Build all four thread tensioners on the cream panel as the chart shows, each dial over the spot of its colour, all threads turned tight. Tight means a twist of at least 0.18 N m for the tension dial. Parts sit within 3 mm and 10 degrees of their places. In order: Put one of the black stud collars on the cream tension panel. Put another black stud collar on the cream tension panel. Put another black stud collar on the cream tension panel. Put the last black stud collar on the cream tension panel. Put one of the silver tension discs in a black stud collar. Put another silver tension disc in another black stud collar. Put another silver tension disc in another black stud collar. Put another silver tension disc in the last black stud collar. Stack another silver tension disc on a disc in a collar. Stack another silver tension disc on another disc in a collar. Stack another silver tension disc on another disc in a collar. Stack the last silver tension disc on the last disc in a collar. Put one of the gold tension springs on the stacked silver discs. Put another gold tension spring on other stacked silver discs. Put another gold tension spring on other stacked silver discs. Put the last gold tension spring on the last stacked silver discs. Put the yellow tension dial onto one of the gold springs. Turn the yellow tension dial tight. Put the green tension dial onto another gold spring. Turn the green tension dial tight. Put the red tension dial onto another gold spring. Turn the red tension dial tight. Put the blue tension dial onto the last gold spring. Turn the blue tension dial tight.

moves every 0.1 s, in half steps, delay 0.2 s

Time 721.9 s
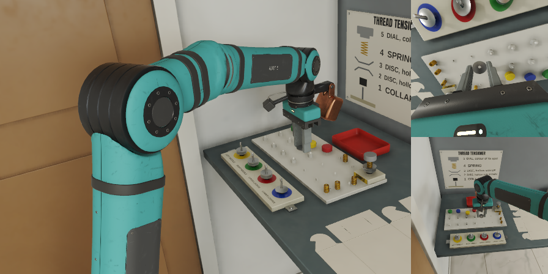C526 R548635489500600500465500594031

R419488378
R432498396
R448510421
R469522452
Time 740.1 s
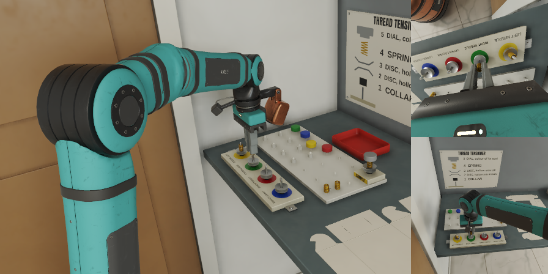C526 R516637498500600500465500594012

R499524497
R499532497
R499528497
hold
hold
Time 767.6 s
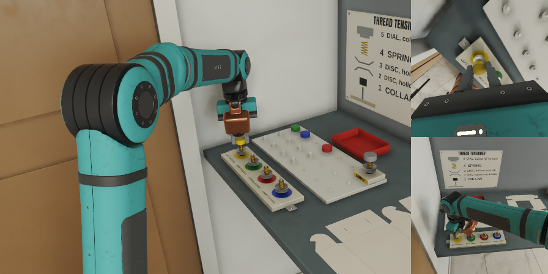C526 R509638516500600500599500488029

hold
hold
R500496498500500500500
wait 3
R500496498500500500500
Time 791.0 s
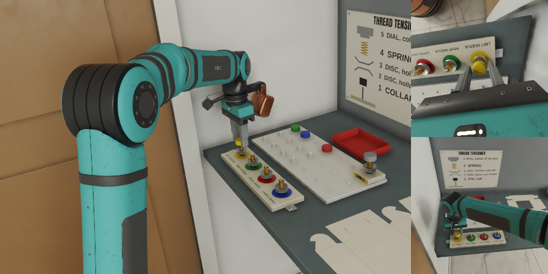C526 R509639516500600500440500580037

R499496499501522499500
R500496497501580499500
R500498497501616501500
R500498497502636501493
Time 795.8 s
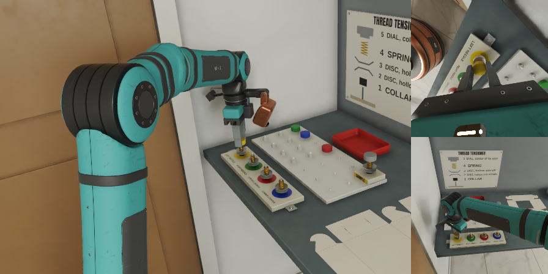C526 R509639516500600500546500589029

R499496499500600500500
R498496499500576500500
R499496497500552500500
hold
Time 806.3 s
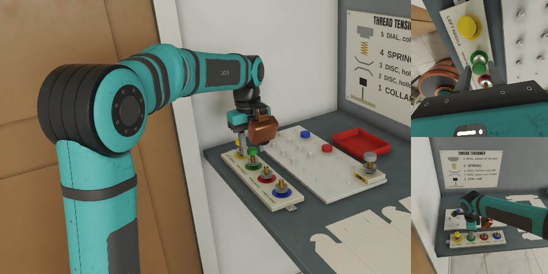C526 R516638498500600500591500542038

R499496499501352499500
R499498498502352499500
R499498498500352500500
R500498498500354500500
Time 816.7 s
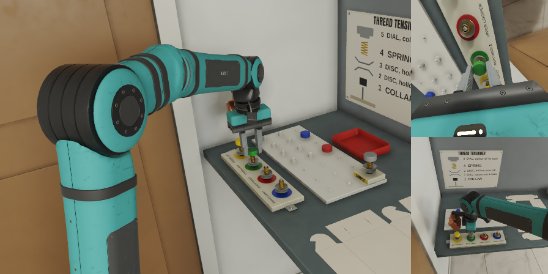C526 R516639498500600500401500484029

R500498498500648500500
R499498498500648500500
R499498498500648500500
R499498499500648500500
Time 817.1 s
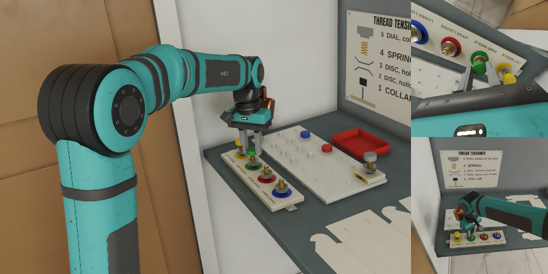C526 R516639498500600500420500560029

R498498499500646500500
R499498497500646500500
R500498498500646500500
R500498498500648500500
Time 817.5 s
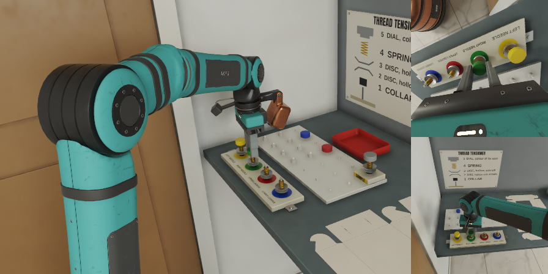C526 R516639498500600500488500599029

R500498498500648500500
R499498498500648500500
R499498498500648500500
R499498499500648500500
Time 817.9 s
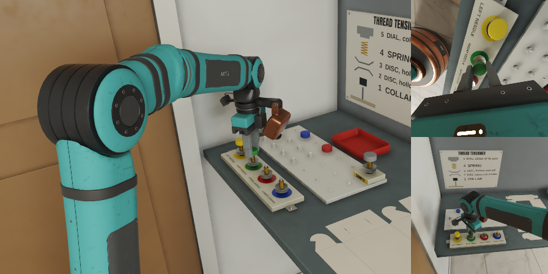C526 R516639498500600500564500577029

R498498499500642500500
R499498497500622500500
R500498498500596500500
R500498498500560500500
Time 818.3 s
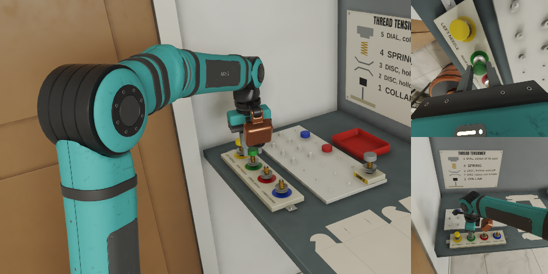C526 R516639498500600500600500508029

hold
hold
hold
hold
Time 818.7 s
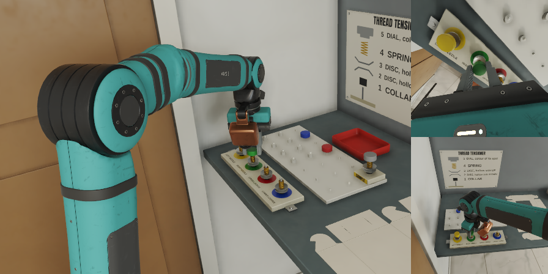C526 R516639498500600500597500475029

R499498498499472498510
R499498498499442498508
R500498498500404498500
R498496498500380500500
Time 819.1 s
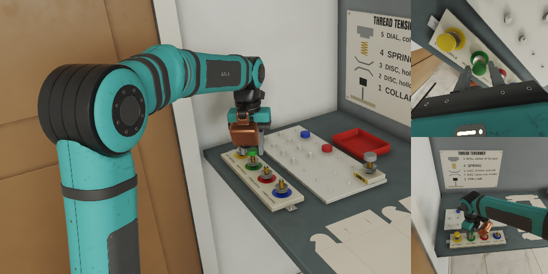C526 R516639498500600500598500480039

R498496498500364500500
R498496498500356500500
R499496497501354498500
R499496497501352498500
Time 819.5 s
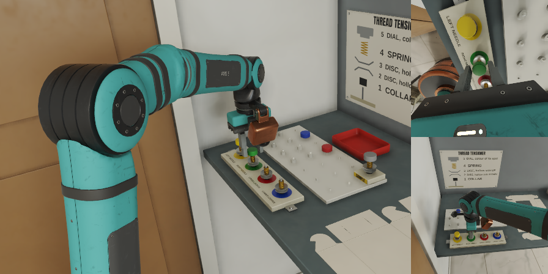C526 R516639498500600500586500551037

R499496499501352499500
R499498498500352500500
R499498498500354500500
R499498496500354500500
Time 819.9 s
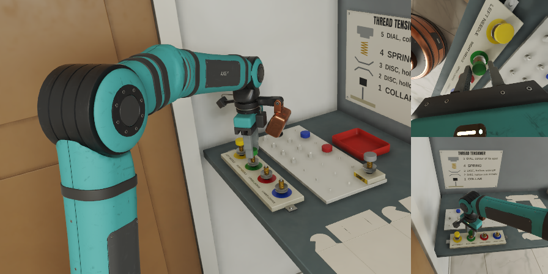C526 R516639498500600500532500595037

R498496496500354500500
R498496498500352500500
R499496497500352500500
R499498497500352500500
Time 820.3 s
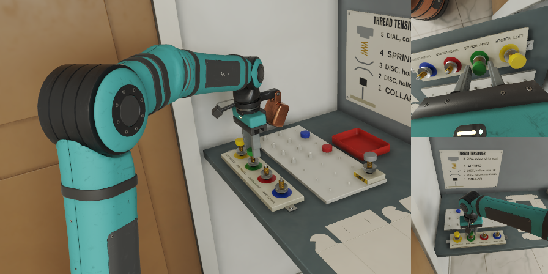C526 R516639498500600500454500589037

R500498497501352501500
R499496498501354502500
R499496498500354500500
R500496498500354500500
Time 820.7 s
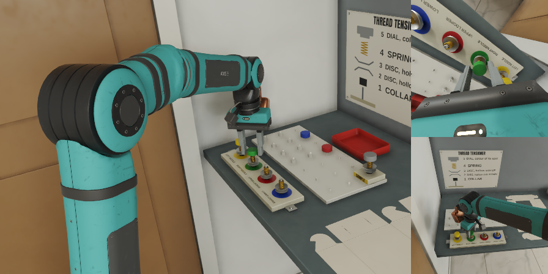C526 R516639498500600500404500527037

R498498498500352500500
R498498498500352500500
R499498497500352500500
R500496497500352500500
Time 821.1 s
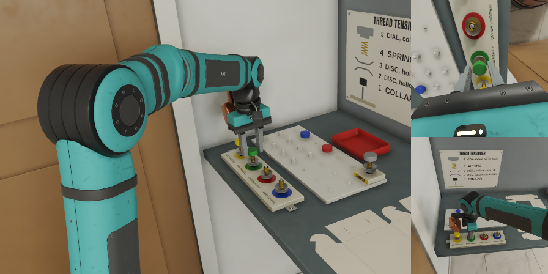C526 R516639498500600500414500449037

R499496499500352500500
R499496498500354500500
R499498498500370500500
R500498498500392500486
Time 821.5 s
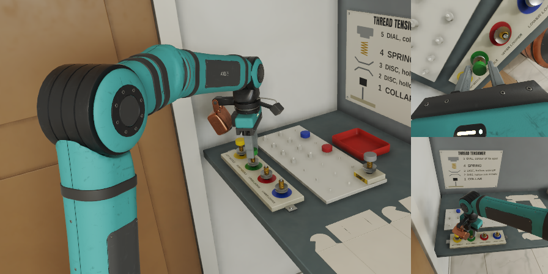C526 R516639498500600500487500401037

R498498498500448500500
R498496498500510500500
R499496498500570500500
R499498498500612500492
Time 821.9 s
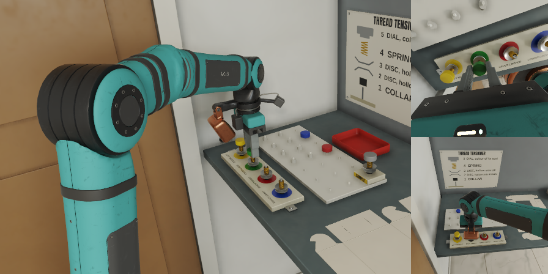C526 R516639498500600500527500404029

R498498498500634500500
R498498498500644500500
R498498498500646500500
R499498498500646500500
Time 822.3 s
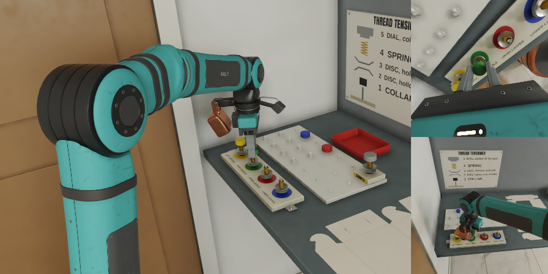C526 R516639498500600500472500404029

R499498498501646502500
R499498499501648501500
R498498499502648501500
R498498499500648500500
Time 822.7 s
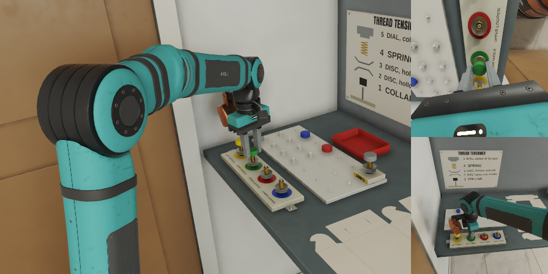C526 R516639498500600500407500462029

R498498500500648500500
R500498500500648500500
R500496498500648500500
R499496498502646499500
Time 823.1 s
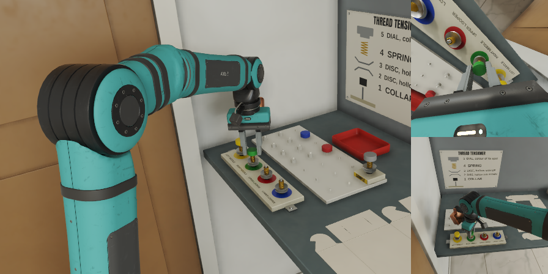C526 R516639498500600500405500532029

R499498498502646499500
R500498500501646499500
R500498500500648500500
R501498498502648501500
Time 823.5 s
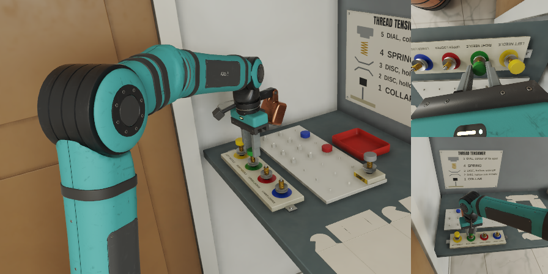C526 R516639498500600500466500594029

R500498498502648500500
R500498498502648500500
R499498498500648500500
R499498498500648500500
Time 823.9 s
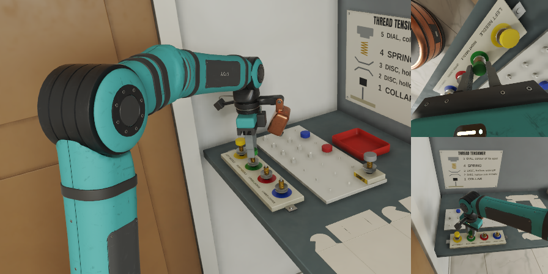C526 R516639498500600500536500593029

R499498498500648500500
R500498497500646500500
R499498497500634500500
R501496498500614500500
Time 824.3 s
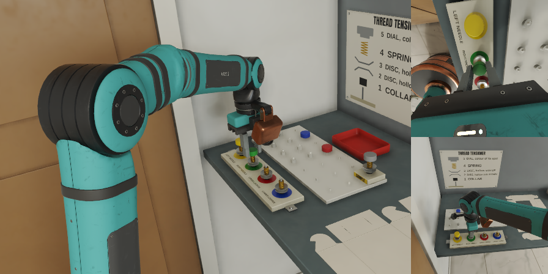C526 R516639498500600500592500538029

R500496498500582500500
hold
hold
R500496498500506500500
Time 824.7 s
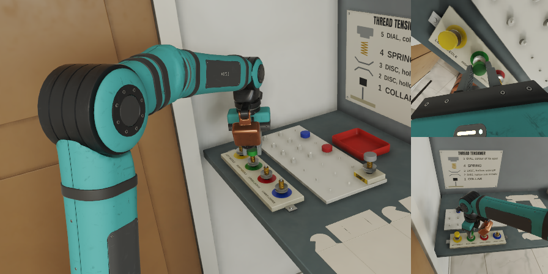C526 R516639498500600500597500477029

hold
hold
R499496498500474500510
R499496498500444500509
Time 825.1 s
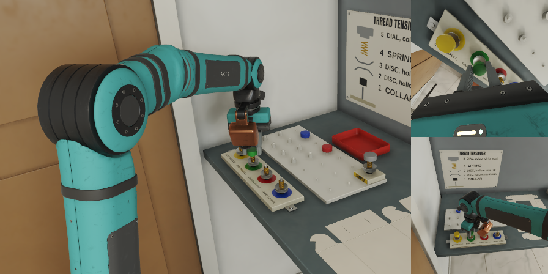C526 R516639498500600500597500474029

R500498498500406500500
R498498498500380500500
R498498498500362500500
R498496498500356500500
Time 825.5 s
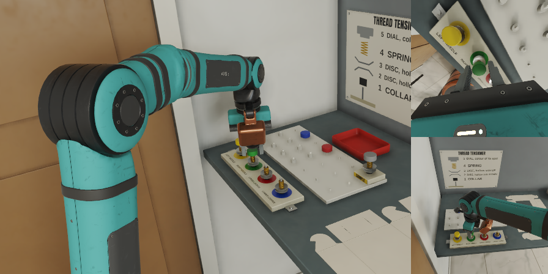C526 R516639498500600500599500514038

R499496497500352500500
R499496497501352498500
R500498497501352499500
R498498497502352499500
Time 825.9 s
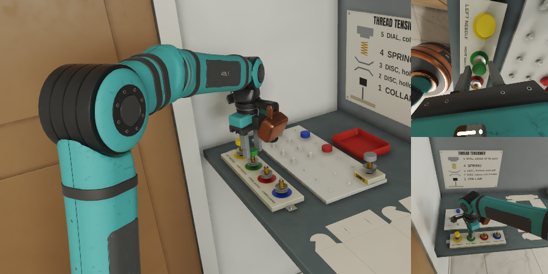C526 R516639498500600500559500581038

R498498496500352500500
R498496498500352500500
R498496498500352500500
R498496498500352500500
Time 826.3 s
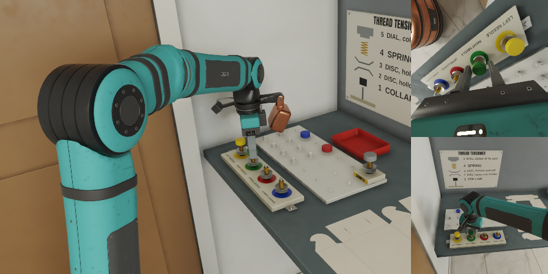C526 R516639498500600500492500600038

R499496497500352500500
R499496497500352500500
R500498497500352500500
R499498498500352500500
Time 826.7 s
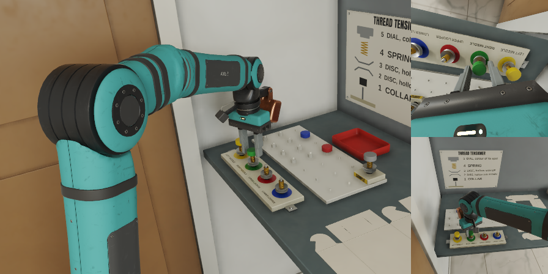C526 R516639498500600500422500563038

R499498498500352500500
R500496498500352500500
R500496498500352500500
R499496498500352500500
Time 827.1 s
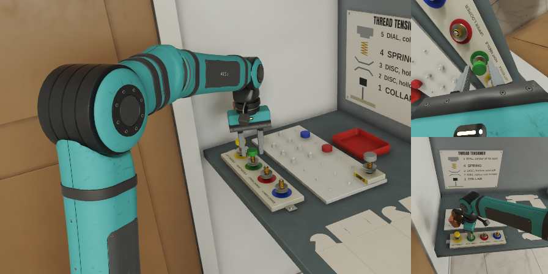C526 R516639498500600500401500486038

R499498497500352500500
R500498497500352500500
R499498498500354500500
R499496498500372500500
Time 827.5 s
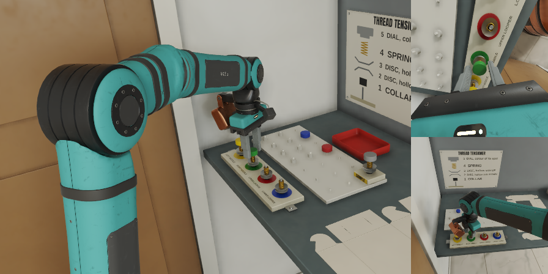C526 R516639498501600500442500419038

R499496498500398500484
R500496498500454500500
R498498498500512500500
R498498498500572500500
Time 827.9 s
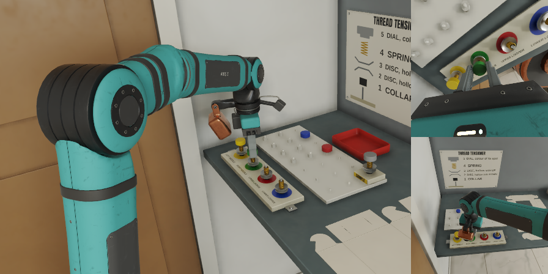C526 R516639498500600500506500400029

R498498498500612500500
R500498498500636502490
R500498498500646502500
R499498498501650502500
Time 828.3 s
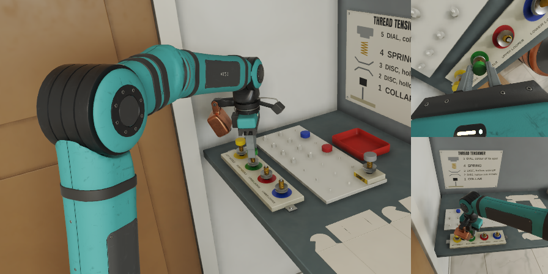C526 R516639498500600500470500404029

R499498498500650500500
R499498499500650500500
R498498499500650500500
R498498499500650500500
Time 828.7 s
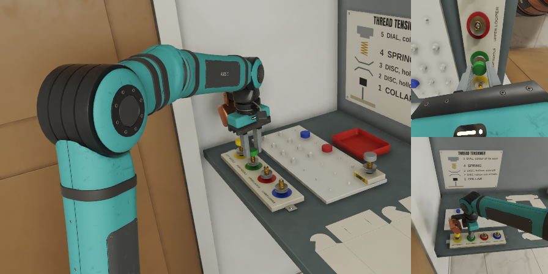C526 R516639498500600500410500456029

R500498498500650500500
R500498498500650500500
R499498498502650501500
R499498498503650501500
